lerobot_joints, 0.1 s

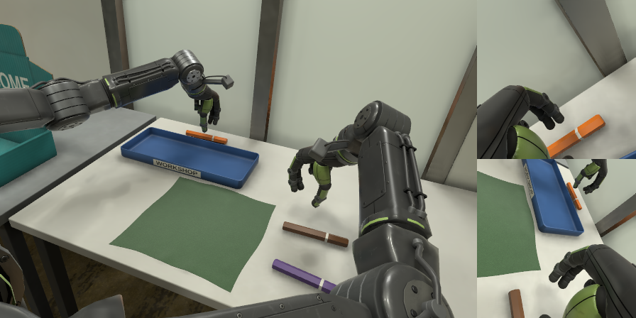R joints 72 26 -56 66 88 -77 -41, 594 -102 95, 0 0 -100, 29 96 1, 41, tips 15 20 124, 24 76 125, 6 76 125, -10 40 66, -21 39 60. L joints 69 26 -48 53 32 -73 41, 703 313 62, 0 0 -100, -91 -41 0, 42, tips 15 -20 124, 24 -76 125, 7 -76 125, -10 -40 66, -21 -39 59. Torso joints 342. Base. Camera 86 -354 499, 64 56 -52, 68 -73 6
{"right_j1.pos": 72.2, "right_j2.pos": 25.6, "right_j3.pos": -56.2, "right_j4.pos": 65.7, "right_j5.pos": 88.1, "right_j6.pos": -76.9, "right_j7.pos": -41.0, "right_grip.pos": 43, "right_thumb_x.pos": 15.3, "right_thumb_y.pos": 19.7, "right_thumb_z.pos": 123.8, "right_index_x.pos": 23.5, "right_index_y.pos": 76.2, "right_index_z.pos": 125.2, "right_middle_x.pos": 6.3, "right_middle_y.pos": 76.2, "right_middle_z.pos": 124.8, "right_ring_x.pos": -10.0, "right_ring_y.pos": 40.2, "right_ring_z.pos": 66.0, "right_little_x.pos": -21.4, "right_little_y.pos": 38.8, "right_little_z.pos": 59.6, "left_j1.pos": 69.2, "left_j2.pos": 26.5, "left_j3.pos": -48.3, "left_j4.pos": 52.8, "left_j5.pos": 31.8, "left_j6.pos": -73.3, "left_j7.pos": 40.8, "left_grip.pos": 43, "left_thumb_x.pos": 15.3, "left_thumb_y.pos": -19.6, "left_thumb_z.pos": 123.8, "left_index_x.pos": 23.5, "left_index_y.pos": -76.2, "left_index_z.pos": 125.2, "left_middle_x.pos": 6.6, "left_middle_y.pos": -76.0, "left_middle_z.pos": 124.8, "left_ring_x.pos": -10.0, "left_ring_y.pos": -40.2, "left_ring_z.pos": 65.9, "left_little_x.pos": -21.3, "left_little_y.pos": -39.2, "left_little_z.pos": 59.5, "t1.pos": 342.1, "forward.pos": 0.0, "left.pos": 0.0, "turn_left.pos": 0.0}

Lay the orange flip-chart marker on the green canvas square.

{"right_j1.pos": 72.2, "right_j2.pos": 25.7, "right_j3.pos": -56.2, "right_j4.pos": 65.8, "right_j5.pos": 88.0, "right_j6.pos": -76.8, "right_j7.pos": -40.9, "right_grip.pos": 48, "right_thumb_x.pos": 15.1, "right_thumb_y.pos": 16.5, "right_thumb_z.pos": 124.0, "right_index_x.pos": 23.6, "right_index_y.pos": 77.7, "right_index_z.pos": 125.3, "right_middle_x.pos": 6.5, "right_middle_y.pos": 77.5, "right_middle_z.pos": 125.0, "right_ring_x.pos": -10.0, "right_ring_y.pos": 40.3, "right_ring_z.pos": 66.5, "right_little_x.pos": -21.1, "right_little_y.pos": 38.8, "right_little_z.pos": 60.0, "left_j1.pos": 69.1, "left_j2.pos": 26.0, "left_j3.pos": -48.2, "left_j4.pos": 49.8, "left_j5.pos": 31.3, "left_j6.pos": -70.7, "left_j7.pos": 40.1, "left_grip.pos": 48, "left_thumb_x.pos": 15.2, "left_thumb_y.pos": -16.4, "left_thumb_z.pos": 124.0, "left_index_x.pos": 23.6, "left_index_y.pos": -77.7, "left_index_z.pos": 125.3, "left_middle_x.pos": 6.8, "left_middle_y.pos": -77.3, "left_middle_z.pos": 125.0, "left_ring_x.pos": -10.0, "left_ring_y.pos": -40.3, "left_ring_z.pos": 66.4, "left_little_x.pos": -21.0, "left_little_y.pos": -39.3, "left_little_z.pos": 59.7, "t1.pos": 342.1, "forward.pos": 0.0, "left.pos": 0.0, "turn_left.pos": 0.0}
